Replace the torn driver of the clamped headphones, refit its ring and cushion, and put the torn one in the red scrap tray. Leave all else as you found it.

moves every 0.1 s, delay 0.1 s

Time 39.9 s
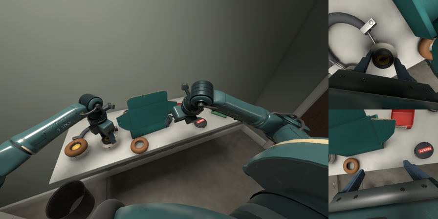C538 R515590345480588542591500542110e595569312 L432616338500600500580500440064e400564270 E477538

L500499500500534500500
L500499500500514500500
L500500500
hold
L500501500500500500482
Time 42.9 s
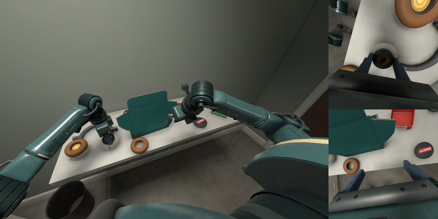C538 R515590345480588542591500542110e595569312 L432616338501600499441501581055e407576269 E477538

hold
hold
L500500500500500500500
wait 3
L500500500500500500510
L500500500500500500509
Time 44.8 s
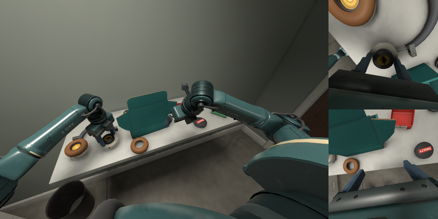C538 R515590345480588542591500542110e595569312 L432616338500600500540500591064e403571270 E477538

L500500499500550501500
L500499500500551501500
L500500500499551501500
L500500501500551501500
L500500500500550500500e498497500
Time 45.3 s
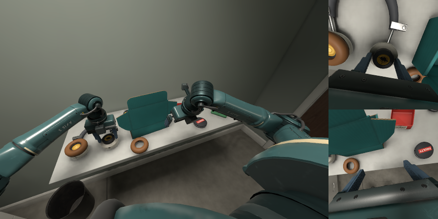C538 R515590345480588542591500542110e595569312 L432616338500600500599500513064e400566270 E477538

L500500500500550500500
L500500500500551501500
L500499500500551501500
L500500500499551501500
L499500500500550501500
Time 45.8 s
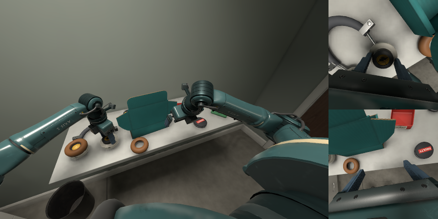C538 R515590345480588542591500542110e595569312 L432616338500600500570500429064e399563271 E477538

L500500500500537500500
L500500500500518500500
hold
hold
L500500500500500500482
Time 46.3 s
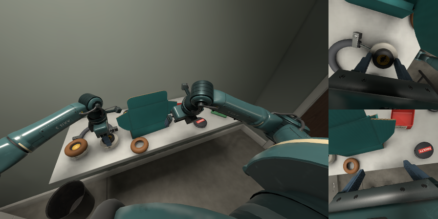C538 R515590345480588542591500542110e595569312 L432616338500600500542500409064e399562271 E477538

hold
hold
hold
L500500500500499500500
L500500500500487499500
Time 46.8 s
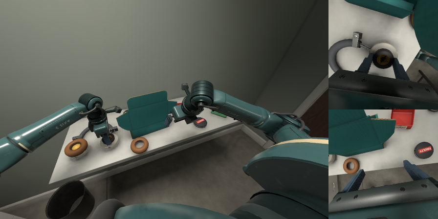C538 R515590345480588542591500542110e595569312 L432616338500600500542500409054e399562271 E477538

L500500500500467499500
L500500500500453499500
L500500500500449499500
L500500500500450499500e503509498
L500500500501450498500
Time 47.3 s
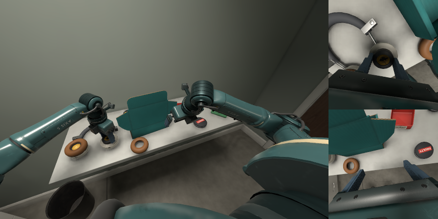C538 R515590345480588542591500542110e595569312 L432616338499600499593501464054e400564271 E477538

L500500500501449498500
L500500500501449498500
L500500500501449498500
L500500500501449498500
L500500500501449498500
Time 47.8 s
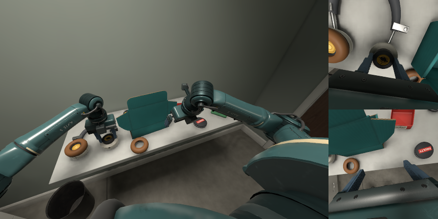C538 R515590345480588542591500542110e595569312 L432616338499600499589501545054e401567270 E477538

L500500500502449498500
L500500500502449498500
L500500500502449498500
L500500500502450498500e504513496
L500500499503450499500
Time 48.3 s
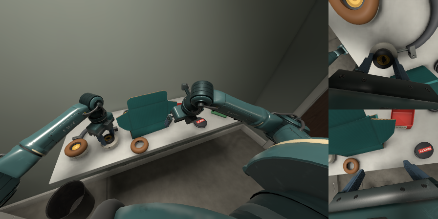C538 R515590345480588542591500542110e595569312 L432616338499600498517502599054e403570270 E477538

L500500499503449499500
L500500499503449500500
L500500499502462500500
L500500499502482501500
L500500499502496501500
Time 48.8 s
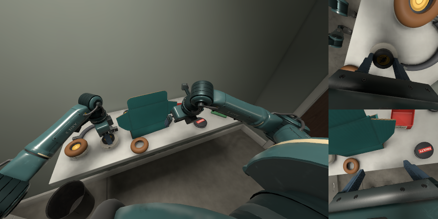C538 R515590345480588542591500542110e595569312 L432616338501600499441502581054e407575270 E477538

hold
L500500500500500500500
hold
hold
hold
hold
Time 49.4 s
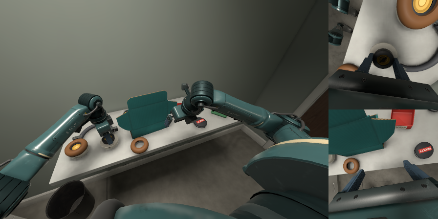C538 R515590345480588542591500542110e595569312 L432616338501600499440502580054e407575270 E477538

L500500499500500500510
hold
L500500500
hold
L500500501502511501500
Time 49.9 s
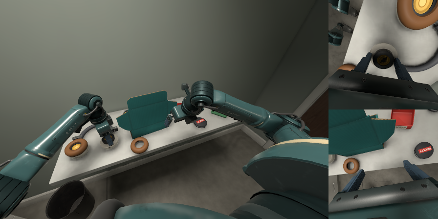C538 R515590345480588542591500542110e595569312 L432616338501600499440502580064e407575270 E477538

L500500500502530501500
L500500499501544501500
L500500500500550500500
L500500500500551500500
L500500500500551501500
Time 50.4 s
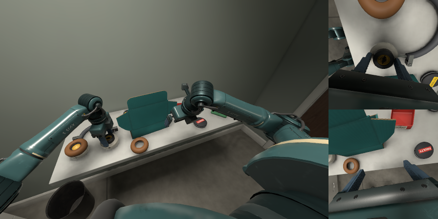C538 R515590345480588542591500542110e595569312 L432616338501600500510500600064e403572269 E477538

L500500500500550501500
L500499500500550500500
L500500500499550501500
L500500500500551501500
L500500500500551500500
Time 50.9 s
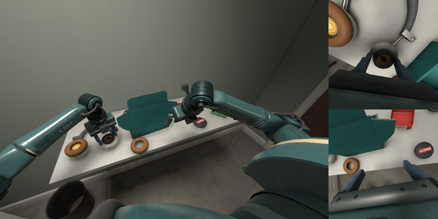C538 R515590345480588542591500542110e595569312 L432616338500600500586500552064e401567270 E477538

L499499500500550500500
L500500500500550501500e499496501
L500500500500551501500
L501500500500551501500
L500499501500551500500
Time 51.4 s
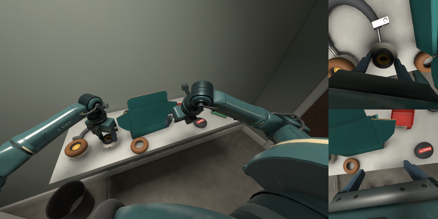C538 R515590345480588542591500542110e595569312 L432616338500600500593500463064e400564270 E477538

L500500500499551500500
L499500500500550501500
L500500500500541501500
L500500500500522500500
hold
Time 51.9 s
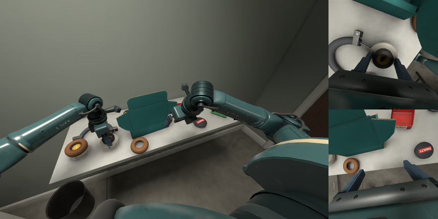C538 R515590345480588542591500542110e595569312 L432616338500600500544500410064e399562271 E477538

hold
hold
L500500500500500500482
hold
hold
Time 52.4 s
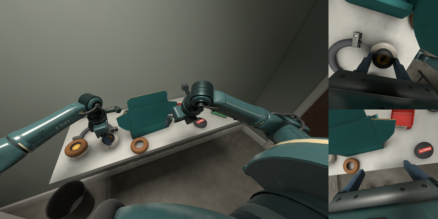C538 R515590345480588542591500542110e595569312 L432616338500600500542500409056e399562271 E477538

hold
L500500500500491500500
L500500500500472500500
L500500500500456499500
L500499499500450499500
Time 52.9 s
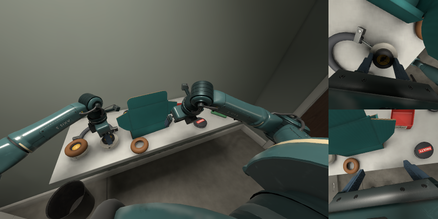C538 R515590345480588542591500542110e595569312 L432616338500600500564500424055e399562271 E477538

L500499499500450499500e503510499
L500499499500450499500
L500498500500450499500
L500498500500450499500
L500498500501450498500
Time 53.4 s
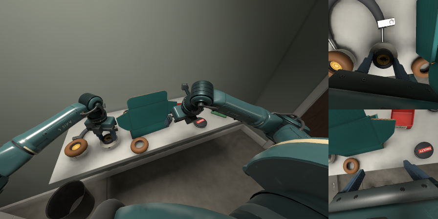C538 R515590345480588542591500542110e595569312 L432616338499600500600501505055e400566270 E477538

L500497499501450498500
L500497499501450498500
L500497499501449498500
L500497500501450498500
L500497500502450498500
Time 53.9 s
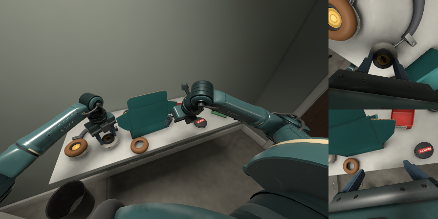C538 R515590345480588542591500542110e595569312 L432616338499600499549502587055e403569270 E477538

L500497499502450498500
L500497499502450499500
L500497499502459499500
L500498500502478500500
L500501500500493500500
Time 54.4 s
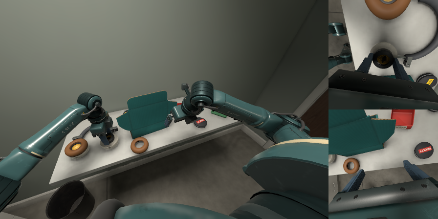C538 R515590345480588542591500542110e595569312 L432615338500600500479500598055e404572270 E477538

L501501500
hold
R495502498500501500460 L499494501501501500500
R484506495501502500460 L497483501502500501500
R470510491501503501460 L488474504506500502500
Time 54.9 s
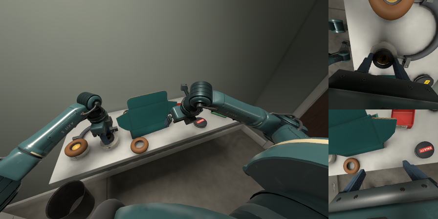C538 R512591344481588543591500541097e592571313 L431612338500600502477498597055e403571269 E477538

R459514488502504501467e458517517 L472472509510500504500e485492493
R452518486502505501500e453507520 L457476514513500505500
R450519485502505500500e452497522 L449480516514500505500
R450518485502505500500e450491521 L447482516515500506500
R449517485502505501500e449488519 L448483516515500506500
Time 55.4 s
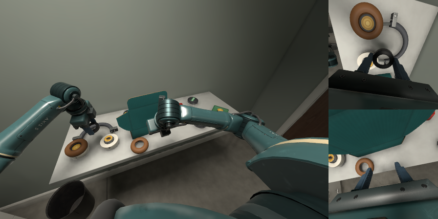C538 R488600337484586548594499533064e568573324 L410600346492597524478475594055e393567263 E477538

R449515486502504501500e446485515 L454484514513500505500
R448513486501504501500e443481511 L463487511509500504500
R447509486501505501500e441477507 L476492507506500502500
R447506487502505501500e439473502 L489496504503500501500
R447502489502505501500e440476495 L497499501
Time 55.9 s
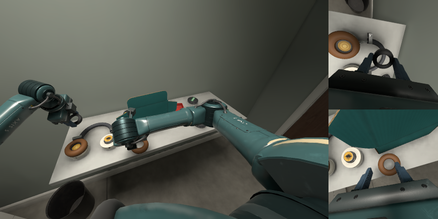C538 R462606330487585552597499525064e543565329 L394594351487591538480459589055e388565259 E477538

R445499492502505501500e442486487
R447497501502505501500
R452494515502504501500
R462496524501503501500
R476503525501502501500
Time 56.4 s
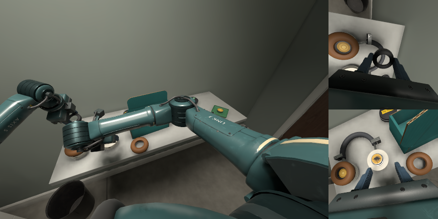C538 R434604333492582556599499515064e511557321 L394594351486591539480459589055e388565259 E477538

R488507519501501501500
hold
R500502502
R501501500500500500500
hold
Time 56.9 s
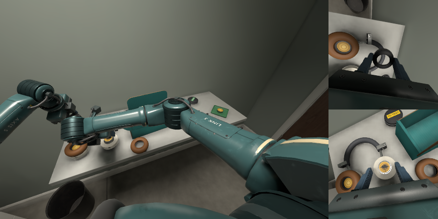C538 R431606338492582557599500514064e509557320 L394594351486591539480459589055e388565259 E477538

R500500500
R500503502500500500490
R499509508
R499514509
R500516505
R500514501
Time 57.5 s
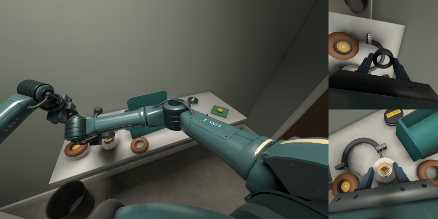C538 R430611341492582557599500514054e509560319 L394594351486591539480459589055e388565259 E477538

R500508500
hold
hold
R500500500500500500479
hold
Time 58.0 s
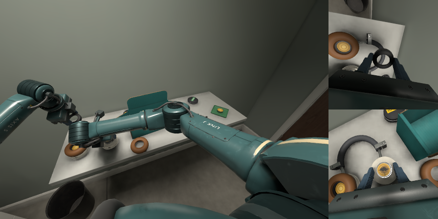C538 R430613341492582557599500514049e509561319 L394594351486591539480459589055e388565259 E477538

hold
hold
R500498500
R500492500
R501484499
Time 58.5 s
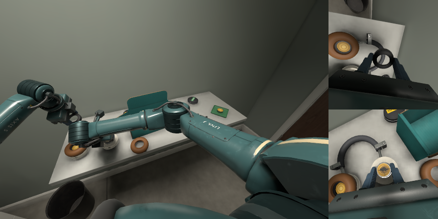C538 R430612341492582557599500514038e509560319 L394594351486591539480459589055e388565259 E477538

R507478490
R515476480
R530483478
R544494483
R553500494499499500500
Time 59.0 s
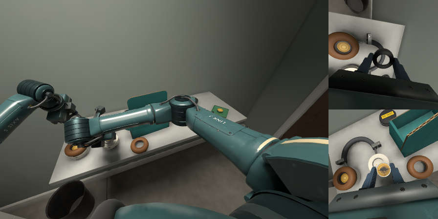C538 R442603333491581557599500514038e519557325 L394594351486591539480459589055e388565259 E477538

R556501504
R556501510
R555501513500500499500
R555501515
R555501516
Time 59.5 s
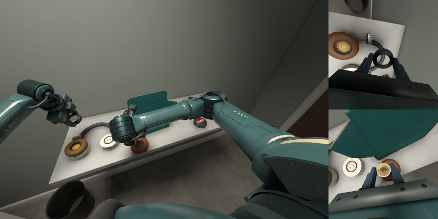C538 R471603337490582557599500516038e547557331 L394594351486591539480459589055e388565259 E477538

R554501516e560492498
R553500516500499499500e559491493
R553500517e561490488
R552501519e560490483
R551500521500500500500
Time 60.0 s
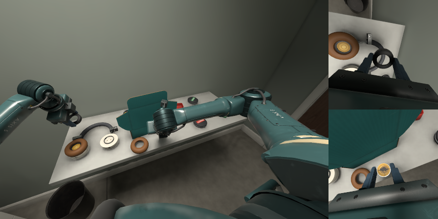C538 R499603346490582557599500517038e579553326 L394594351486591539480459589055e388565259 E477538

R551500522
R549500525
R546502528500499500500
R539512528
R531524525
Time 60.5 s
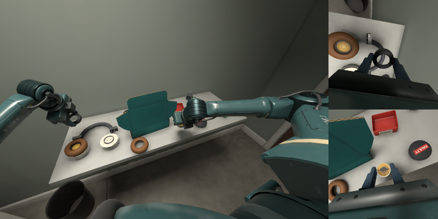C538 R524605360490582557598500518038e603549312 L394594351486591539480459589055e387565259 E477538

R518533515500500500500
R507536505e498508500
R501530500e496506503
R500520500
R499510500
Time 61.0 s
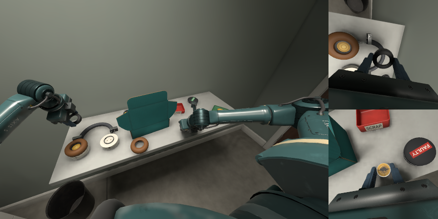C538 R529620364490582557598500518038e604552310 L394594351486591539480459589055e388565259 E477538

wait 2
R500500500500500500500
hold
L500500500
hold
R500500500500500500517
hold
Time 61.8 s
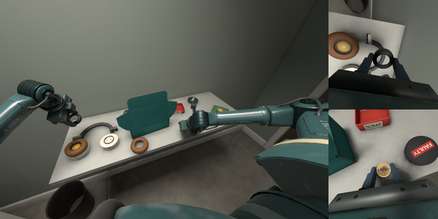C538 R529621364490581557598500518038e603553311 L394594351486591539480459589055e388565259 E477538

hold
hold
hold
R500492500499501500500
R500480500499502500500
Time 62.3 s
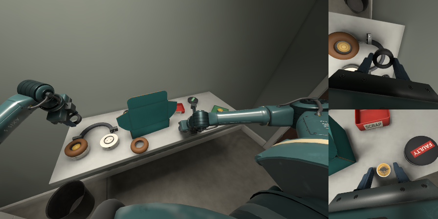C538 R529621364490582557598500518055e603553310 L394594351486591539480459589055e388565259 E477538

R505467503500504500500
R512460507500506500500
R525468515500508500500
R538484523500509500500
R547496529500509500500
